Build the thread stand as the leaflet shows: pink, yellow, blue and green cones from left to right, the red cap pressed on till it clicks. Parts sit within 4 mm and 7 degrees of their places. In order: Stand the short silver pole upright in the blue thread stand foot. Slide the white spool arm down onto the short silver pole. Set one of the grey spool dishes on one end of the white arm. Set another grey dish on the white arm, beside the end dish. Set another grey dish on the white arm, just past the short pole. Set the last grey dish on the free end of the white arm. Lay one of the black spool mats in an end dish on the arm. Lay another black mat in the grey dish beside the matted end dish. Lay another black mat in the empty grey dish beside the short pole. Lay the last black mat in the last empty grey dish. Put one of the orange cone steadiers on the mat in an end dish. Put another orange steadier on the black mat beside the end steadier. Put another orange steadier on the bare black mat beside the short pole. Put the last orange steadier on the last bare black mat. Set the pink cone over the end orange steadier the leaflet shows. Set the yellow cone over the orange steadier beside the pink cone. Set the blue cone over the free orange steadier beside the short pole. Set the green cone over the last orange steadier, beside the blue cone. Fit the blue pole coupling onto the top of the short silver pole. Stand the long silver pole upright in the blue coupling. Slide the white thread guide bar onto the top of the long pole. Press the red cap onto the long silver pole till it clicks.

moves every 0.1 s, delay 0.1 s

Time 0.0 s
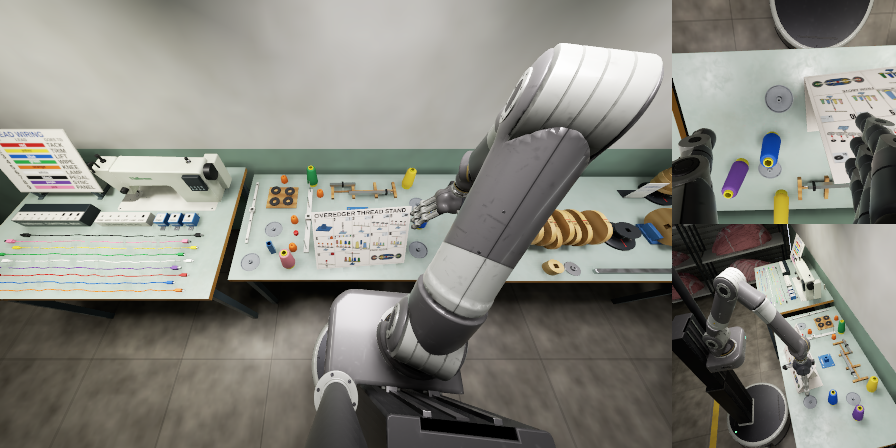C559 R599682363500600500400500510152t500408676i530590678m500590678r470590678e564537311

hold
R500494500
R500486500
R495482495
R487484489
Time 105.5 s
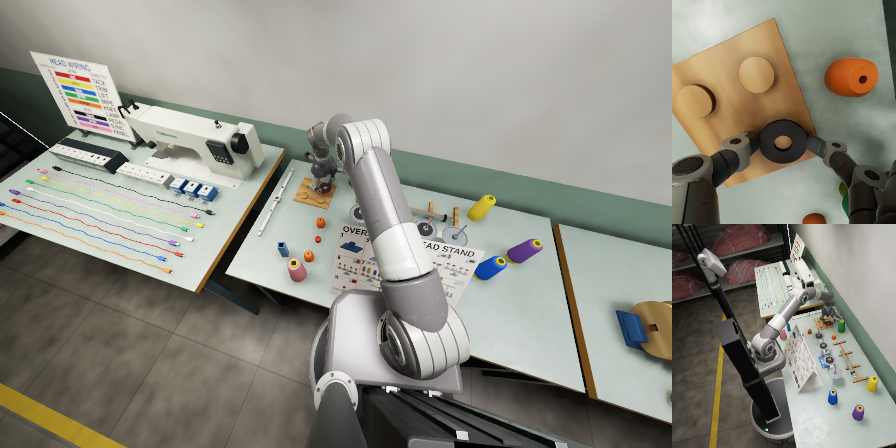C559 R489704426502600502569497573050t500461676i530622659m500534678r470623658e515582347

Rt500509499i500492506m500489498r500492506
R501498500t500507499i500492506r500492506
R500489500i500492506m500490498r500492506
R500477500t500505499i500492505m500491498r500492505
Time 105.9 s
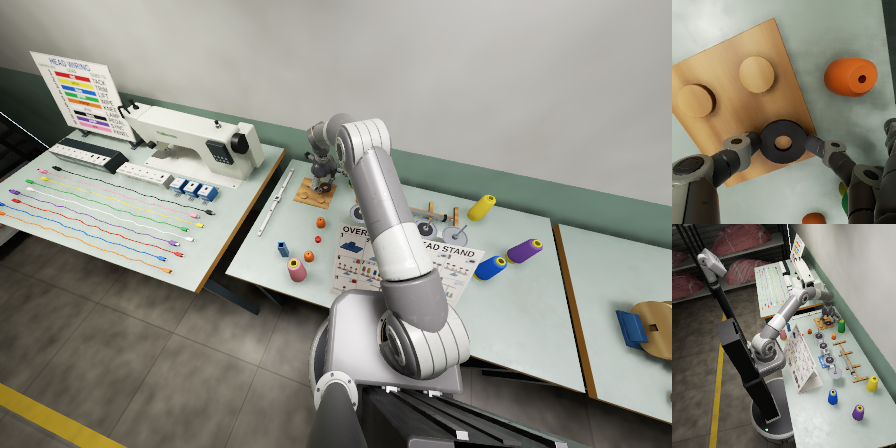C559 R489703426502600502569497573049t500462676i530612667m500534678r470612667e515580346

R501462499i500492505m500492499r500492505
R502451497500499500500t500504499i500493504m500493499r500493504
R503444493i500494503m500494499r500494503
R505441490t500503500i500497501r500497502e511464481
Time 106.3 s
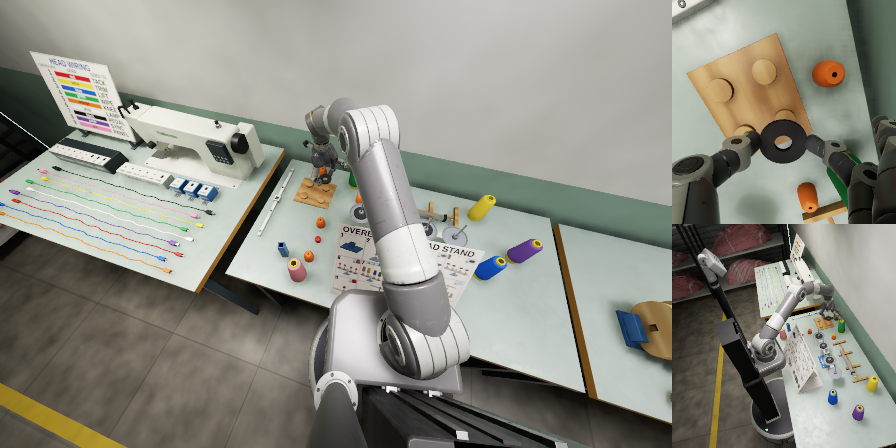C559 R489686426502600503568497573049t500462676i530604672m500535678r470604672e516572343

R509442484499499500500i500501499m500494499r500501500
R515445478i500504498r500503498
R521451470499499500500i500504498m500495499r500503498
R527459464t500503499i500504498m500496499r500503498
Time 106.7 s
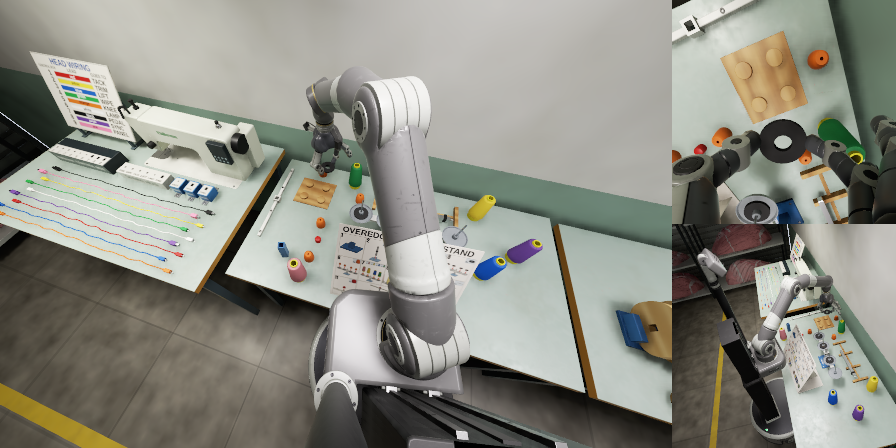C559 R496659416502600503567497574050t500461676i530605671m500534678r470605671e523549328

R534471459499499499500i500504498r500504497
R539481457t500502499i500505497m500497499r500505497
R544488457499499500500t500503499m500496499
R547493458t500505499i500500499m500493499r500501500
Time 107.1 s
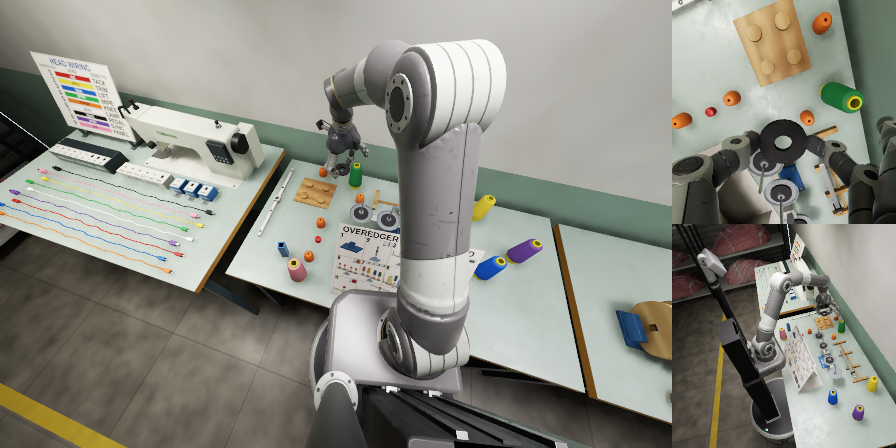C559 R509649400502600503566496575050t500461676i530609669m500535678r470609668e530537315

R549497459498499500500t500507499i500495503m500489498r500495503
R550499461t500507499i500492505r500493504
R551500464499499499500i500492505r500493504
R552500466t500506499i500492504m500492498r500493504
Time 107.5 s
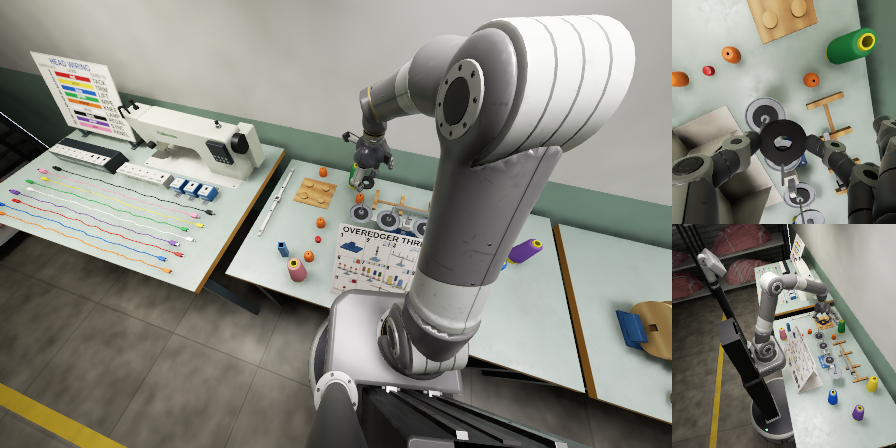C559 R533648380502600503565496576049t500462676i530603672m500534678r470604672e539526295

R553499468t500505499i500495502m500493498r500494503
R554499470499499500500t500504500i500499500m500494499r500497501
R555498471i500503498r500502499
R556498473499499499500i500504498r500504498
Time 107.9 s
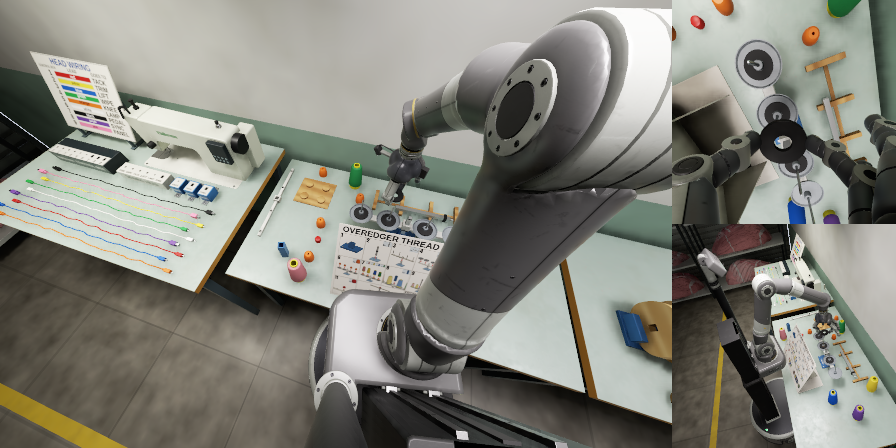C559 R557647366501600503564497577050t500461676i530599674m500534678r470600674e544523284

R556497475t500504499i500504498
R557496476i500504498m500495499r500503498
R558496478500499500500t500503499i500505497m500496499r500505497
R558497479t500502499i500506497r500506496
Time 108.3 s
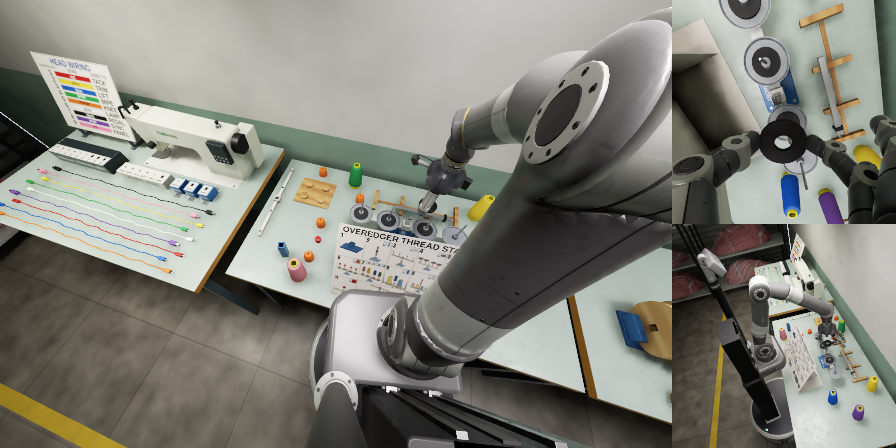C559 R582646355501600503562497578050t500462676i530604671m500535678r470604671e548522279

R558499481499499499500i500506497r500506496
R557503483t500504499i500503499m500493499r500503498
R547512487t500507499i500496502m500490498r500497502
R534519491t500508499i500494503m500489498r500494504
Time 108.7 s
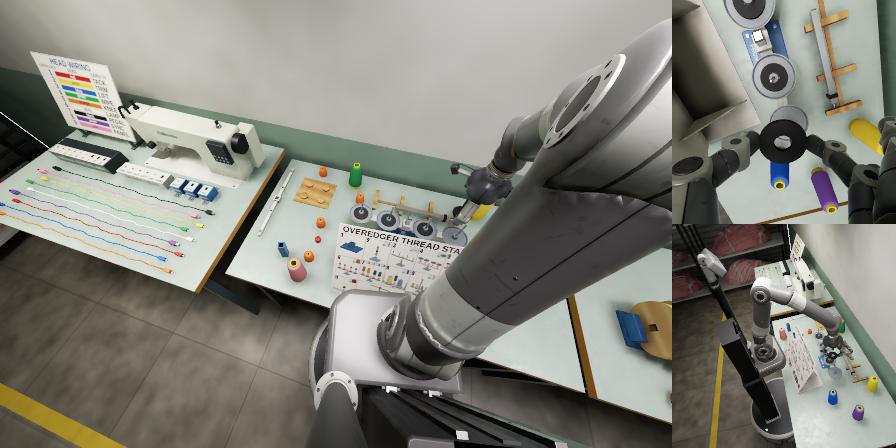C559 R606648348501600502562497579049t500461676i530609669m500534678r470609669e553523283

R519522495i500494504r500492504
R508520498t500506499i500492504m500491498r500492504
R502512500t500504499i500494503m500493498r500494503
Rt500503500i500498500m500494499r500499501
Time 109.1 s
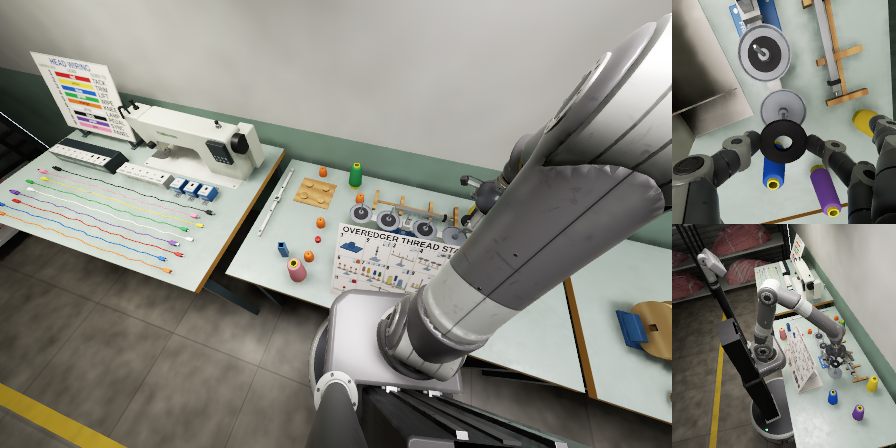C559 R611656346502600502562497579049t500462676i530599674m500534678r470599674e557525288

R499500500i500504498m500495499r500504498
Ri500507496r500507497
R500501500i500506497r500507496
R500508501500500499500t500503499i500505497r500505497
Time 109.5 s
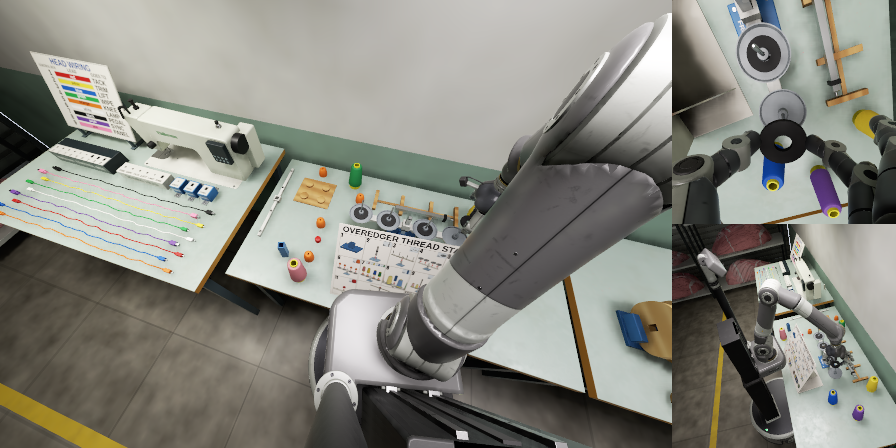C559 R611656346502600502562497579050t500461676i530605671m500534678r470605671e557525288

R499516502499500499500i500504498m500496499r500504498
R499521502499500499500i500504498r500504498
R500524502i500503498r500503498
R500526500t500505499i500500499m500493499r500499500
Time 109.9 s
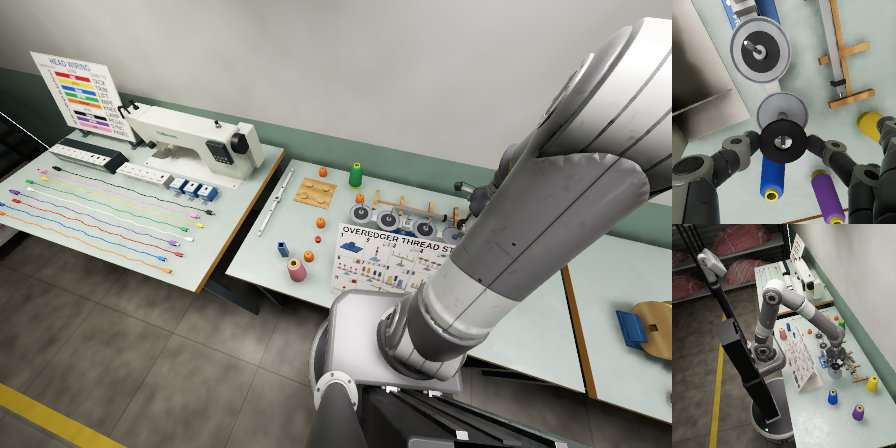C559 R611665347503600501562497579050t500461676i530610669m500535678r470610668e560528294

R500528500t500506499i500496502m500491498r500496502
R500527500i500492505r500492505
R500524499i500494504r500492505
R500517499t500505499i500493504m500492499r500493504
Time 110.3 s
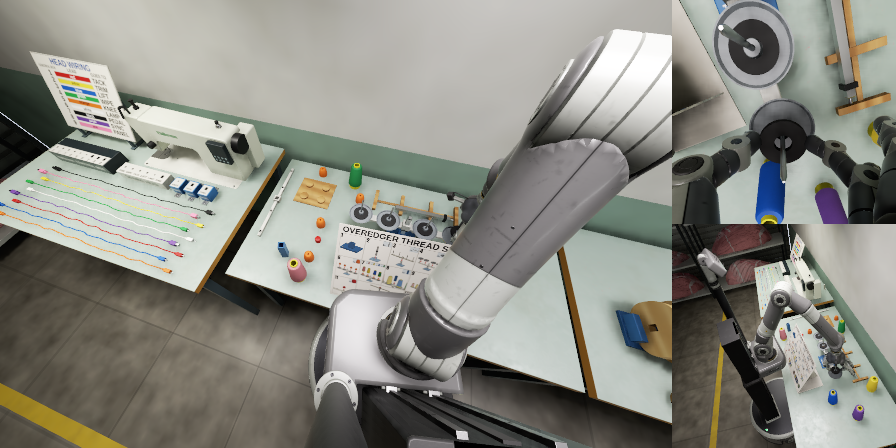C559 R611677347503600501562497579049t500462676i530603672m500534678r470603672e564532301

R500511500i500496502m500493499
R500505501t500504499i500499501r500499500
Ri500502499m500494499r500502499
Rt500503500i500504498r500505497
